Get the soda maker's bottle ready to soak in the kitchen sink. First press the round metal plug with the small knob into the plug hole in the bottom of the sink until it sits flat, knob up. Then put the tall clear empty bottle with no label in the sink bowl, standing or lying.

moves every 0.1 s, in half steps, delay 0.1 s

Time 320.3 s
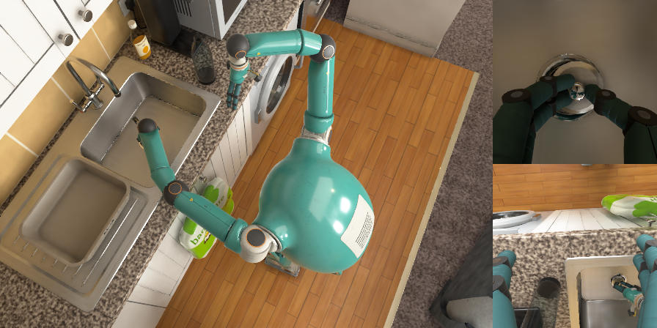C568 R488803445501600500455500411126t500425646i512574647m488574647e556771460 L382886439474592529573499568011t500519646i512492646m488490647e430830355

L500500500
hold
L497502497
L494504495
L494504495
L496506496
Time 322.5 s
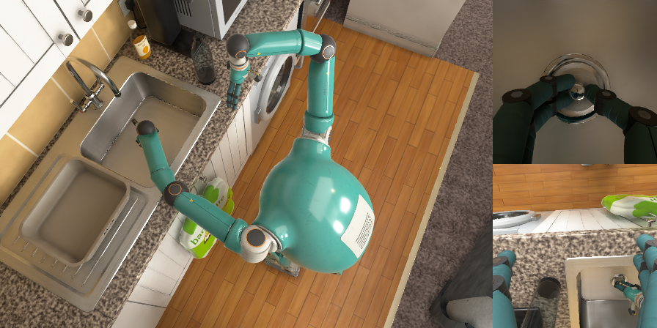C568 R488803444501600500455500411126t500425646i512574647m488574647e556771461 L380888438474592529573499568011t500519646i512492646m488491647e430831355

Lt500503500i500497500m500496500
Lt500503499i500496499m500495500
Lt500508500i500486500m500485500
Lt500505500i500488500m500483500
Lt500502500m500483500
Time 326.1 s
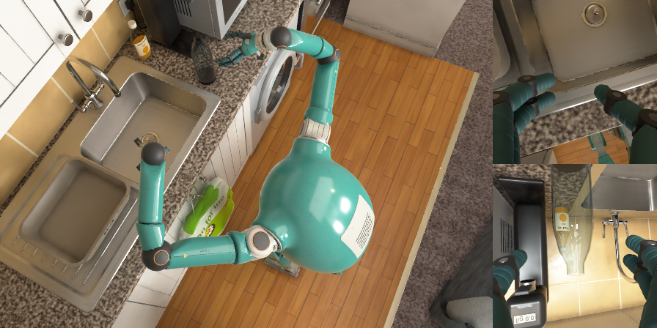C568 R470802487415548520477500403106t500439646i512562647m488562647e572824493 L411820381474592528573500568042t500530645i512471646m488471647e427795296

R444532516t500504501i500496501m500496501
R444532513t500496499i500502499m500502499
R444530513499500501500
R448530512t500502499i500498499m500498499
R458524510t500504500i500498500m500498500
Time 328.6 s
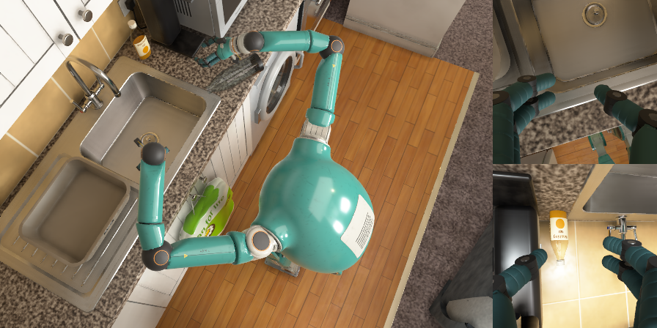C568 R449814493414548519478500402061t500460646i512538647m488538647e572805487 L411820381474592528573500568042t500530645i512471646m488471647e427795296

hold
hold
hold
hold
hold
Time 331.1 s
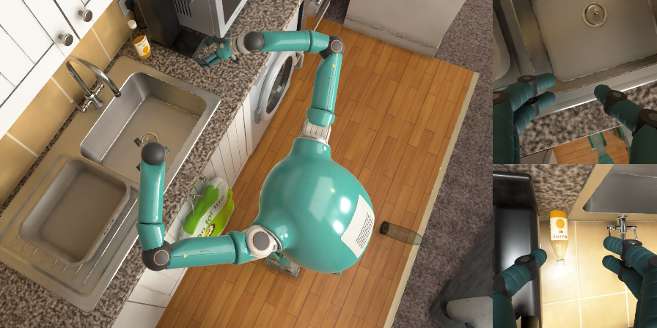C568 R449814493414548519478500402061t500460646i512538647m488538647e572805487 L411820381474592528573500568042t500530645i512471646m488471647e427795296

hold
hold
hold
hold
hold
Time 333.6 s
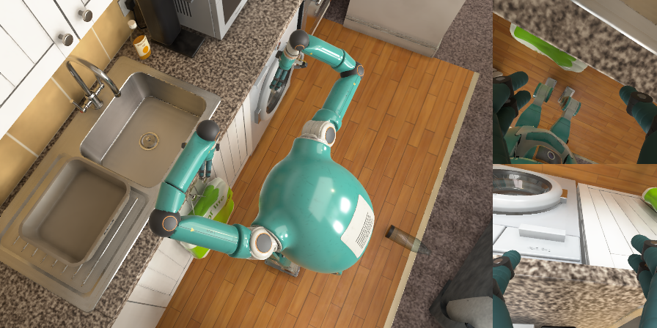C568 R527854492478597506477500403120t500431645i512568647m488568647e602838482 L457830387484599500498499600099t500559646i512442646m488442647e434781320

R544594503492500468500e537454475 L519504504500490497500
R544588503493500469500e519468485 L510502501
R538578503495500473500e505484494 L503500500
R528558502496500480500
R518538501497500486500
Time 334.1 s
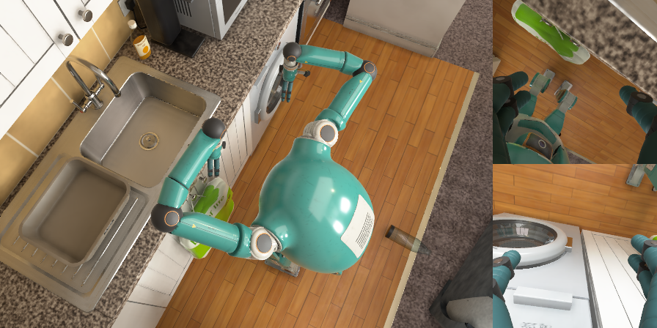C568 R539878492506600499478500403120t500431645i512568647m488568647e608831478 L461831387486599499492500600099t500559646i512442646m488442647e435781322

R508518500
hold
R500500500
hold
R501502499t500498501i500503500m500503500
R512514492499494499500
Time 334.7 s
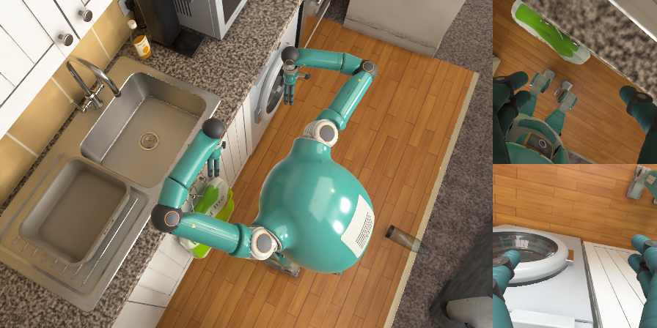C568 R541881492510600498478500403121t500430645i512568647m488568647e607831478 L461831387486599499492500600099t500559646i512442646m488442647e435781322

R526528484494488497500t500498500i500502500m500502500
R543544472491482495500
R555558461488476495500
R562566457487472493500
R566570455487470493500
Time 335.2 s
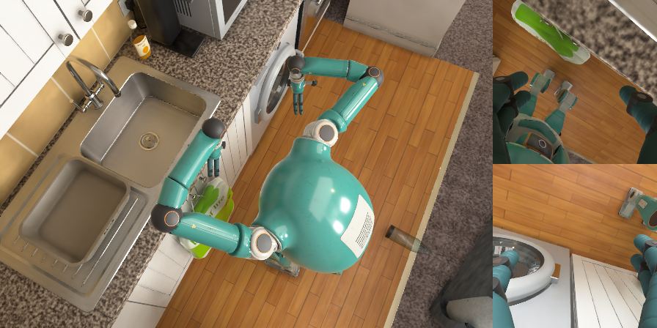C568 R553894484515598491496492400125t500428645i512571647m488571647e616835471 L461831387486599499492500600099t500559646i512442646m488442647e435781322

R566570455486468495500
R566570455486470495500e535500459
R566570455487470493500e528498464
R568570454487470493500e528498464
R566570455487470493500e524500468
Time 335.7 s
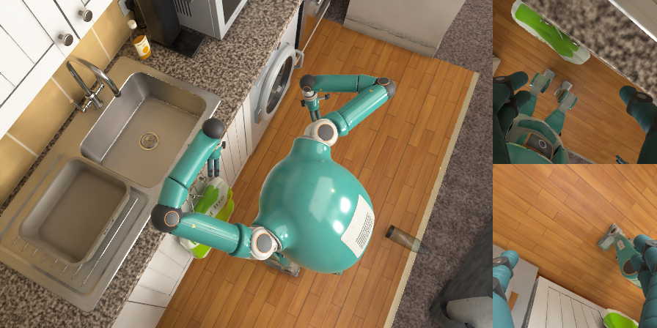C568 R572914471525596484524478406125t500428645i512571647m488571647e626837460 L460831387486599499492500600099t500559646i512442646m488442647e435781322

R566570455487470493500
R566570455487470493500
R566570455487470493500
R566570455487470493500
R568570454487470493500
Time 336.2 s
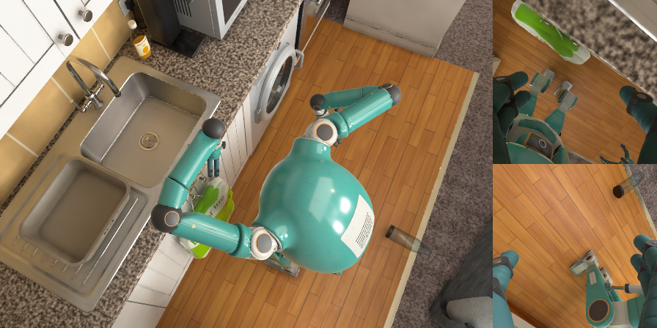C568 R591933458536591480548464420125t500428645i512571647m488571647e629838454 L461831387486599499492500600099t500559646i512442646m488442647e435781322

R566570455487470493500
R565570454487470493500
R565570454487470493500
R566570455487472493500
R562566457487472493500
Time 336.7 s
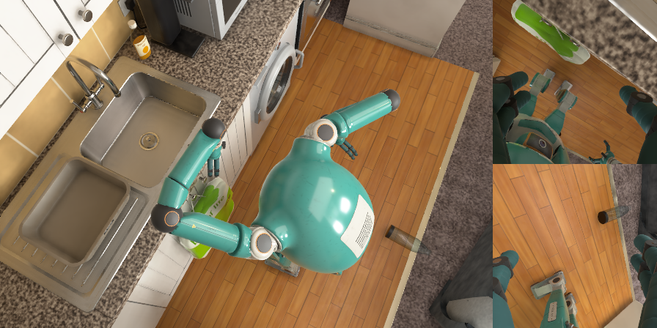C568 R609953445547586481566451442125t500428645i512571647m488571647e630846452 L461831387486599499492500600099t500559646i512442646m488442647e435781322

R554558463488474495500
R540542472491482497500
R526528481494490497500
R514514491497494497500
hold
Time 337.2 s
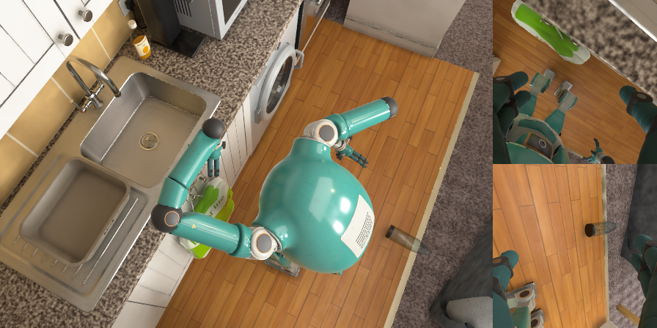C568 R619963438553583482572445457125t500428645i512571647m488571647e630853450 L461831387486599499492500600099t500559646i512442646m488442647e435781322

hold
R500498500499496501500t500505500i500496500m500496500 L491488497502504504500
R500498500494492503500t500506500i500495500m500495500 L483472492507508510500
R500500500490486505500 L471456487510512515500
R500500500487480505500t500501500i500501500m500501500 L463446481513518521500
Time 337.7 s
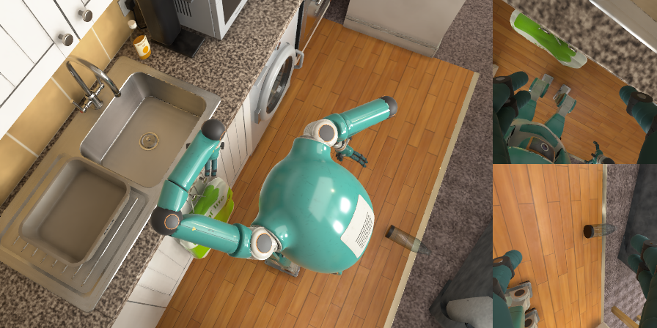C568 R619963438553583482575445464115t500434646i512566647m488566647e629852451 L457825386479598505498495600099t500559646i512442646m488442647e435780318

R500500500486478503500t500505502i500496501m500496501 L458438480516520523500
R499500501485476505500t500501500i500498500m500498500 L457434479516522523500
R500500500483474506500t500505501i500495501m500495501 L460434479516522523500e497506451
R500500500485474505500t500513502i500489502m500489502 L462438476516520523500e494512451
R500500500485476505500t500502500i500499500m500499500 L464440474515520525500
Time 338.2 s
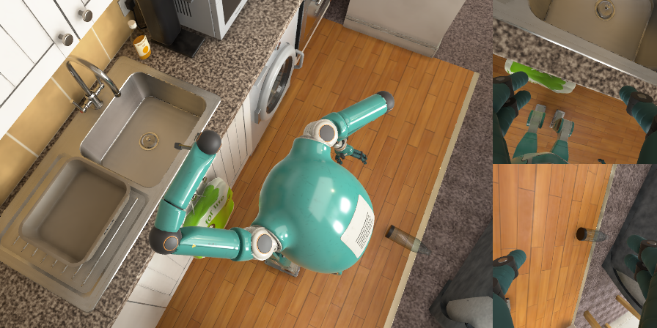C568 R619963438553583482583445491105t500439647i512562648m488562648e626851456 L445807380462589526521481596099t500559646i512442646m488442647e435781303

R500500500483474506500t500507501i500494501m500494501 L468440473516522526500
R500500500483474506500t500491498i500506498m500506498 L473440470518522525500
R500500500485476505500 L476442470516522523500e499522445
R500500500485476505500 L478444468516522523500e497528451
R499500501483474506500t500497499 L482446467518522525500
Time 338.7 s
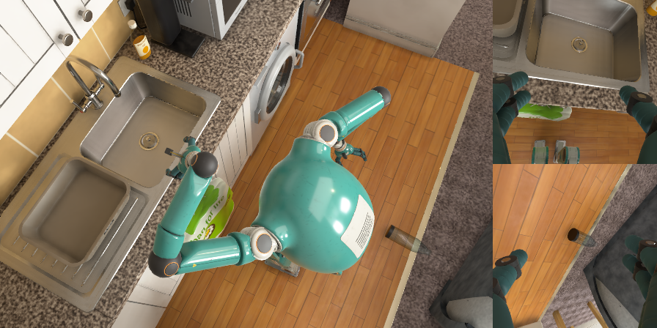C568 R619963438553583482585450520110t500436646i512563647m488563647e623850461 L437791373451572548546474585099t500559646i512442646m488442647e435786288

R499500499483474506500 L485448464518520525500
R501498499485474505500 L487448464516520523500e507530443
R500500500485474505500 L489450462516522523500e505536447
R499500501483476506500 L490450461518522525500
R500500500483476506500 L496452458518522525500
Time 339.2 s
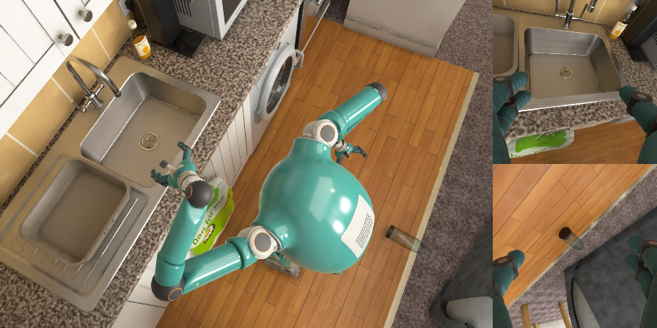C568 R619963438553583482579461548112t500435646i512564647m488564647e620849466 L434776363448550569568475569099t500559646i512442646m488442647e438794272

R500500500485474505500 L499452458518522525500
R500500500485474505500 L500452456516522523500
R500500500483474506500 L501454455516520523500
R500500500483474506500 L504454455518522525500
R500500500485476505500 L507454452518522525500
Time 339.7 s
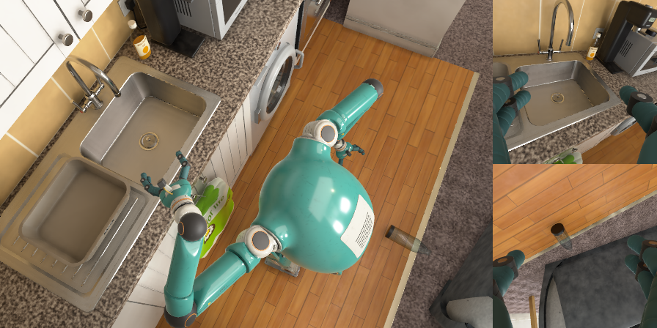C568 R619963438553583482565474571112t500435646i512564647m488564647e616848469 L435763351456526586585483549099t500559646i512442646m488442647e448803254

R500500500485476505500 L510456452516522523500
R500500500485474505500 L511458450516522523500
R500500500485478505500 L511460453516520523500
R500500500487482505500 L513464457515518519500
R500500500492486503500 L509474470510512515500
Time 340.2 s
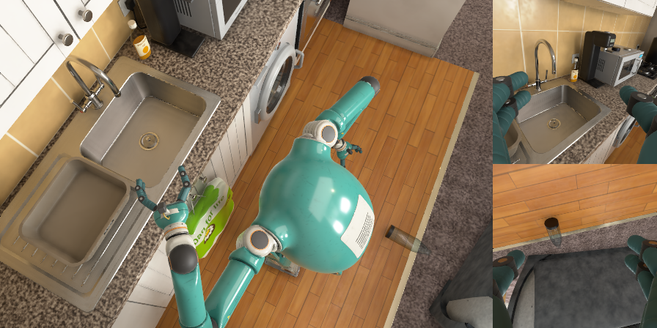C568 R619963438553583482549488586112t500435646i512564647m488564647e614848472 L438751339470505595595497530099t500559646i512442646m488442647e463810242

R500500500494490500500 L505484480507508510500
R500500500497496500500 L503494491
L501498499501502501500
L500500500
hold
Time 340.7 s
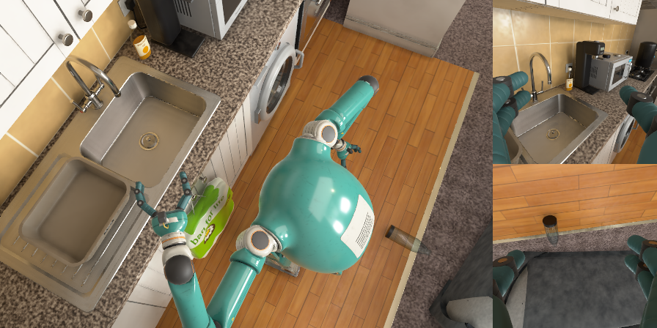C568 R619963438553583482545490589112t500435646i512564647m488564647e613848473 L439748336474500597597500526099t500559646i512442646m488442647e465811240

hold
R500504500 L499506501e494504503
R503510500e497510503 L499514501499500499500e499510501
R501520499e496520502 L499522501e504516498
R500528500e496528502 L497530500e508524497
R500536500e497536500 L499538501e513532495
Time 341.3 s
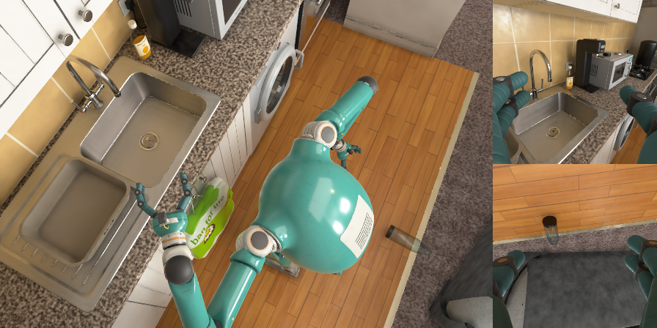C568 R620967438553583482545490589112t500435646i512564647m488564647e612852473 L439752336474501597597500526099t500559646i512442646m488442647e466815240

R500544500e497544500 L499546501e514538497
R500548500499500499500e496548499 L500548500e511542497
R500546500e496546499 L499546501e507542498
R500540500e496540502 L497540500e501540501
R500542500e494540503 L497542500e497542503
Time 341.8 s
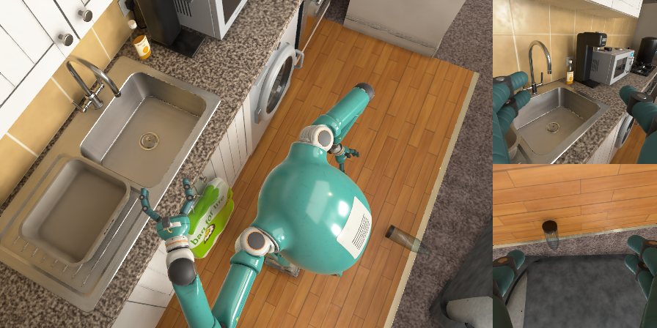C568 R620979438554582481545491589112t500435646i512564647m488564647e611865473 L438765337474501597597500526099t500559646i512442646m488442647e468826239

R500542500e493540504 L500542500e497544503
R500542500e492540503 L500542500e497544503
R500542500e493540502 L500544500e497544503
R500540500e493540502 L500542500e494544503
R500538500e494536503 L500538500e493540504
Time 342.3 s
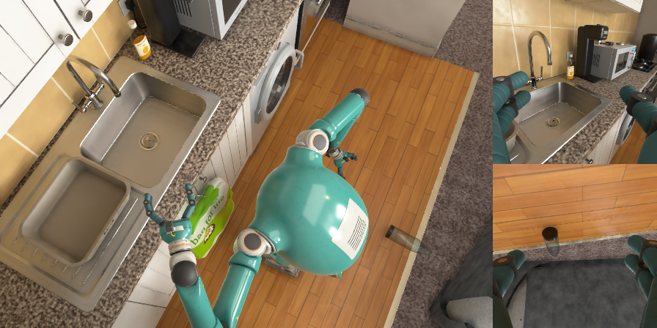C568 R620991438553582481545491589112t500435646i512564647m488564647e609876473 L438777337474501597597500526099t500559646i512442646m488442647e468838240

R500536500e494536503 L499536501e493540504
R500536500e493536504 L499538501e492542506
R500540500e492540503 L500542500e489546506
R499540501e492540503 L500540500e490544505
R500538500e493538502 L500536500e493540504
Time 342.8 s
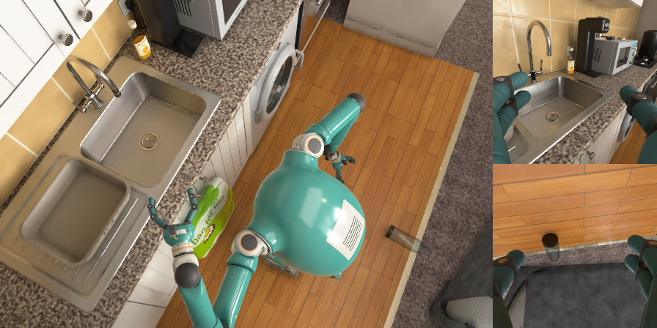C568 R620999438554582481545491589112t500435646i512564647m488564647e607886474 L438788337474501597597500526099t500559646i512442646m488442647e466850241

R500538500e493538502 L500536500e492540506
R500536500e492536503 L500536500e488542508
R499538501e492538503 L500538500e488544508
R499540501e492540503 L501538499e488544508
R499540499e493540502 L501536499e488544508
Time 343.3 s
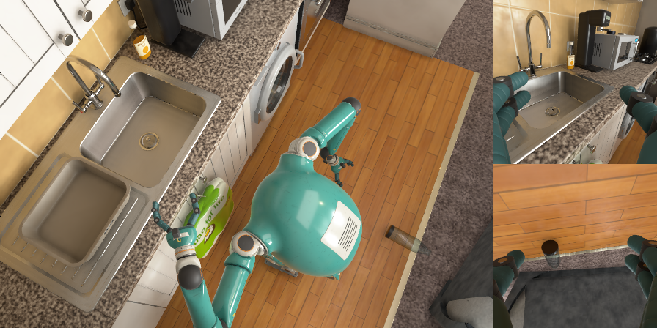C568 R620999438553582482545490589112t500435646i512564647m488564647e605897475 L438798337474501597597500526099t500559646i512442646m488442647e463862243

R499540499e493540502 L501538499e488546508
R500542500e494542500 L503542500e487548505
R499540501e496538499 L504538498e490544505
R499542501501500501500e496538499 L504538498e490544505
R500542500e496540499 L503540497e490544505
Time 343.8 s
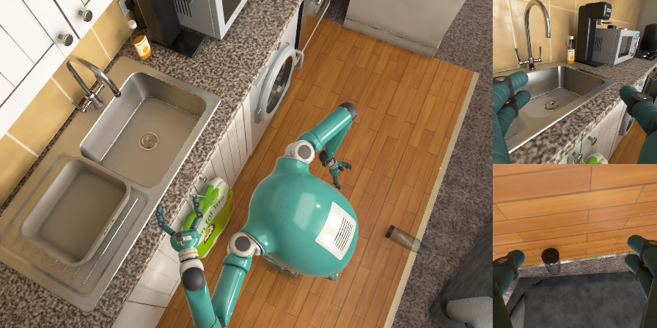C568 R619999438553583482545491589112t500435646i512564647m488564647e604908475 L438809337474501596596500526099t500559646i512442646m488442647e460875244

R500538500e497536497 L504536498e490540505
R499530501e499528499 L503528500e492532503
R500522500e500520497 L501520499e493524502
R500514500 L501514499e499516499
Le499508499
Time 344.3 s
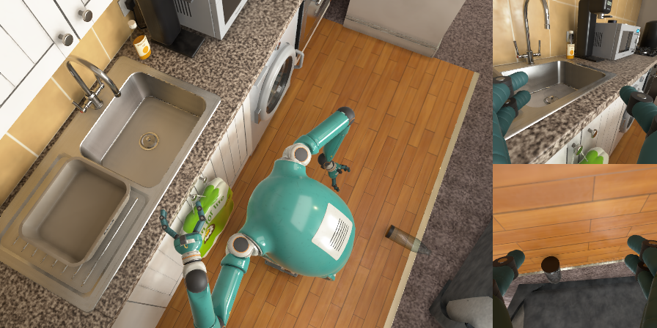C568 R619999438553583482546490589112t500435646i512564647m488564647e604915475 L439817336474501597597500526099t500559646i512442646m488442647e458883245

R500502500
R500502500
hold
hold
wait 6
R507504493503506500500t500495500i500505500m500505500
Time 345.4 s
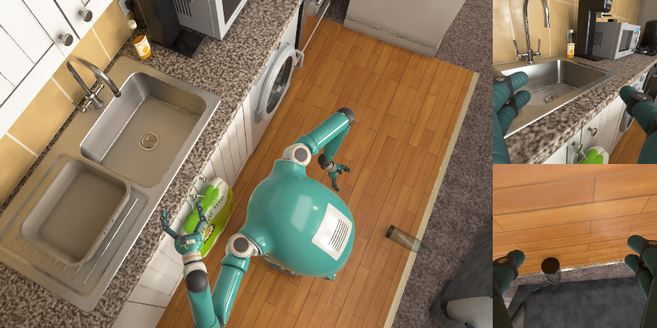C568 R619999438553583482545490589112t500435646i512564647m488564647e604915475 L439818336474501597597500526099t500559646i512442646m488442647e458883245

R515508481507512498500t500490500i500510500m500510500
R524510471510518498500t500492500 L500500500501500501500
R533514465513524498500t500494500
R538516459515528498500
R538518456517528497500
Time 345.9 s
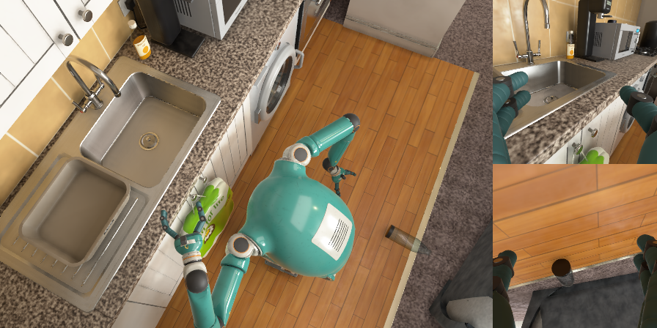C568 R626999430551584481561481577126t500425646i512574646m488574646e611917464 L439817336474500597597500526099t500559646i512442646m488442647e458883245

R539518455517530497500
R538518456517530497500
R539518455517530497500
R539518455517530497500
R539518455517530497500
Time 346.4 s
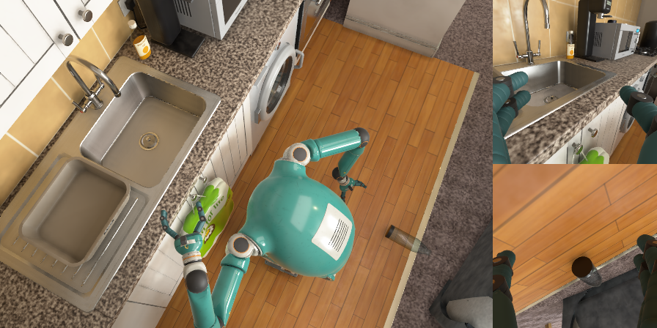C568 R637999417548585480579468552126t500425646i512574647m488574647e620919446 L439817336474500597597500526099t500559646i512442646m488442647e458883245

R538518456517530497500e522502409
R538518456517530497500e519504392
R539518455518530498500e510504392
R541516456518530498500e504506399
R539516455517530497500e495512411
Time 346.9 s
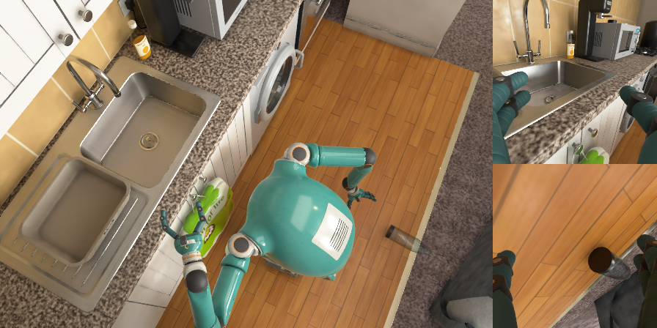C568 R648999405545587480589459521126t500425646i512574647m488574647e623920419 L439818336474500597597500526099t500559646i512442646m488442647e458883245

R538518456517530497500
R539518455517528497500
R538520456517530497500e484522438
R539518455517530497500e478526430
R538518456517528497500e475528439
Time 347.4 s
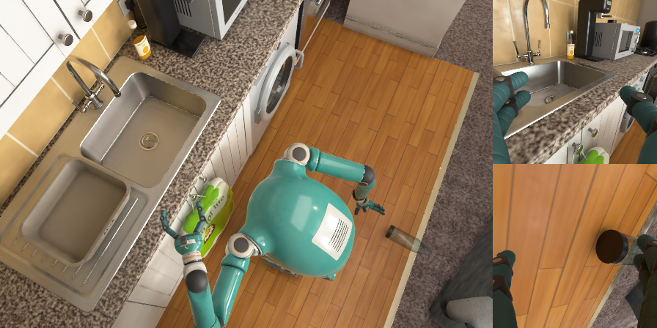C568 R659999392542589481589456488126t500425646i512574647m488574647e619926401 L439818336474500597597500526099t500559646i512442646m488442647e458883245

R537518458517526497500e477532457
R535520462513522498500e482538481
R533522468508516497500e486540500
R530522473506510497500e488542510
R528524479504506498500e487544520
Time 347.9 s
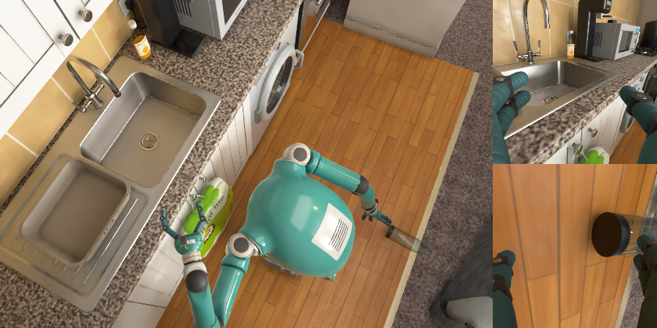C568 R668999382540590483584456467126t500425646i512574647m488574647e615936397 L439818336474500597597500526099t500559646i512442646m488442647e458883245

R525522482e488546533
R521518489500502500500
R514510497
hold
hold
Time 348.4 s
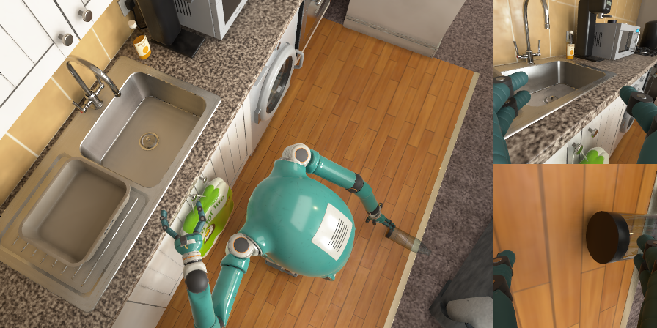C568 R673999379540590483583457465126t500425646i512574647m488574647e612945404 L439818336474500597597500526099t500559646i512442646m488442647e458883245

hold
R500510492
R501516487
R501520490
R503518497
hold
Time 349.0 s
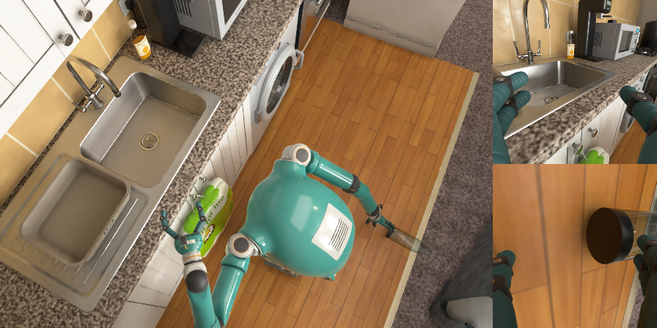C568 R673999377540590483583457465126t500425646i512574647m488574647e607953405 L439818336474500597597500526099t500559646i512442646m488442647e458883245

hold
hold
hold
R500502500
R500504500
R500508500
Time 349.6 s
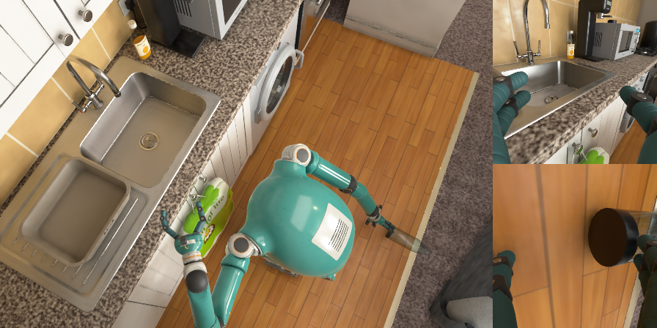C568 R673999378540590483583456465126t500425646i512574647m488574647e606954405 L439818336474500597597500526099t500559646i512442646m488442647e458883245

R500508500
R500506500
R499506499
R497506500
R496506502
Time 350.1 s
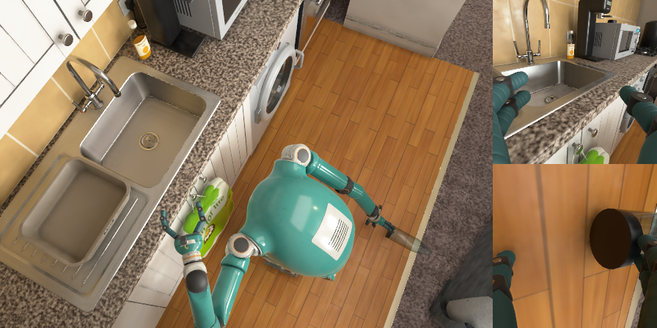C568 R673999377541590483583456465126t500425646i512575646m488575646e602959405 L439818336474500597597500526099t500559646i512442646m488442647e458883245

R496504502
R492504503i500497501
R489504506i500496502m500497502
R488504508m500496502
R489502506i500494503m500495502
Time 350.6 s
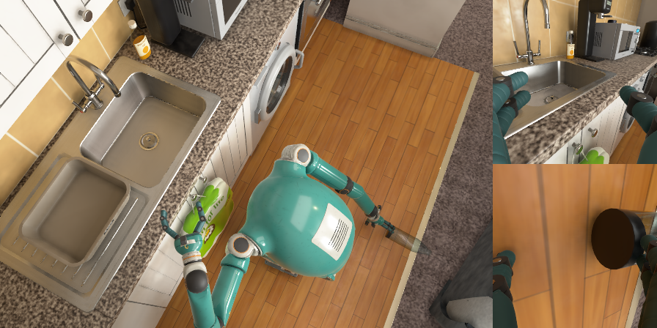C568 R672999378541589483582455465126t500425646i512578645m488577646e604956406 L439818336474500597597500526099t500559646i512442646m488442647e458883245

R493502504i500493503m500494502
Ri500493503m500494502
Ri500493502
Rm500494502
Ri500493502
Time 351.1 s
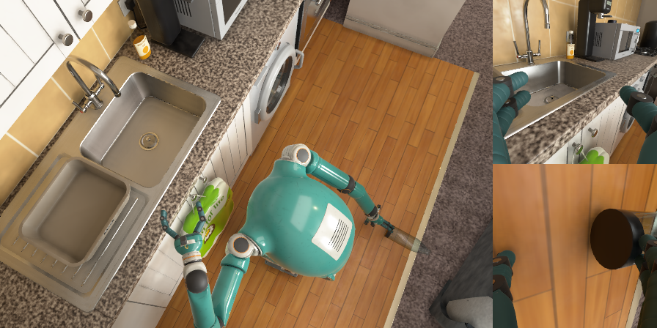C568 R672999378541589482582455466126t500425646i512575646m488575646e605955406 L439818336474500597597500526099t500559646i512442646m488442647e458883245

R493506502
hold
hold
R489506503i500494503
R482504508503500506500i500493503
R476504511504500507500
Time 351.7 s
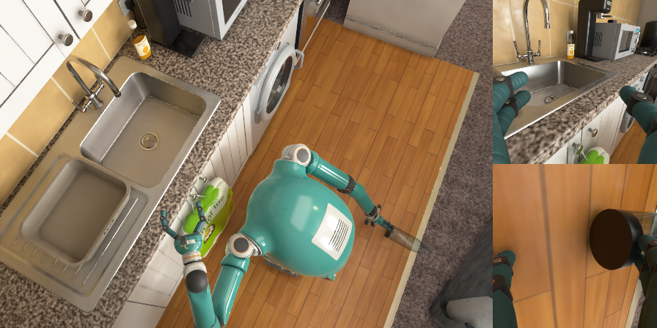C568 R672999379542589482582455465126t500425646i512576646m488575646e606954405 L439818336474500597597500526099t500559646i512442646m488442647e458883245

R474504514504498507500
R472504515503498508500m500494503
R471504517505500510500i500491503
R469504518m500493503
R468504517506498508500m500492503
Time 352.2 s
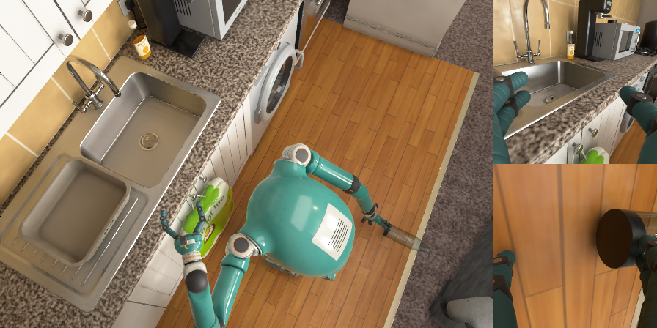C568 R667999382539591484583458464126t500425646i512575646m488576646e610947402 L439818336474500597597500526099t500559646i512442646m488442647e458883245

R468504517505498510500i500491503m500492503
R468504520505500510500m500492503
R468502520505500510500
R469502518505500510500m500492502
R471500517506498508500i500496502
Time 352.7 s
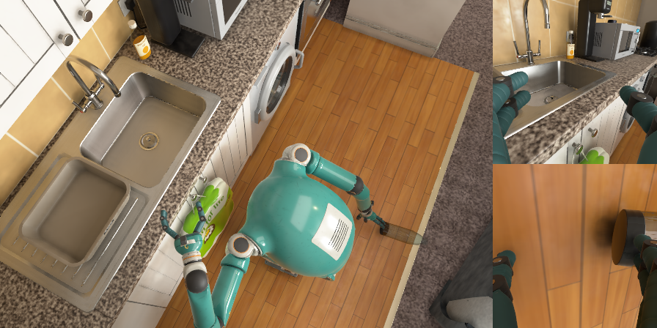C568 R659999386534593487585463464126t500425646i512569648m488571648e613942400 L439818336474500597597500526099t500559646i512442646m488442647e458883245

R474498516504498507500i500502500m500499500
R474498516504500507500i500506498
R472498518504500507500i500506498m500503500
R472500515503500506500i500505498m500502500
R471502517503500506500m500501500
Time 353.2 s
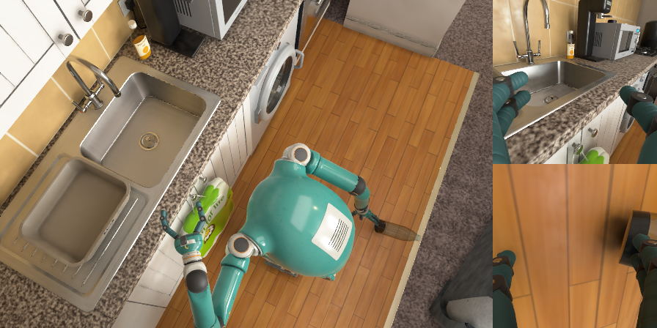C568 R652999391529595490588469463126t500425646i512572648m488573647e614938397 L439818336474500597597500526099t500559646i512442646m488442647e458883245

R472502518503500506500m500499500
R474502516503500506500m500499500
R474502516503500506500
R474500516503500506500
R474502516503500506500m500501500
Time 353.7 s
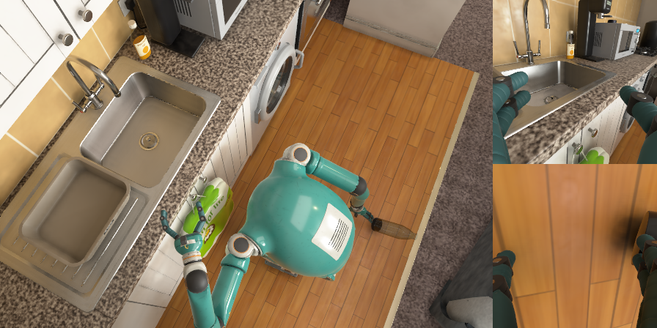C568 R644999395525597493589475462126t500425646i512574647m488573647e614936396 L439818336474500597597500526099t500559646i512442646m488442647e458883245

R472502518503500506500
R472502518503500506500
R474502516504500504500
R474504514504500504500
R475504512503500506500
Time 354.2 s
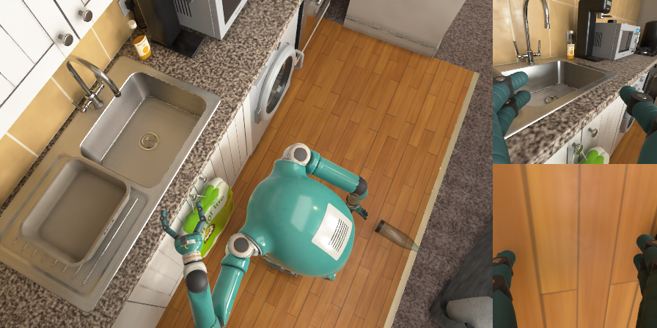C568 R636999400520598496590480461126t500425646i512574647m488574647e614936395 L439818336474500597597500526099t500559646i512442646m488442647e458883245

R475504515503500506500
R477502516502500504500
R475502515502500504500
R476504514503500506500
R478504512
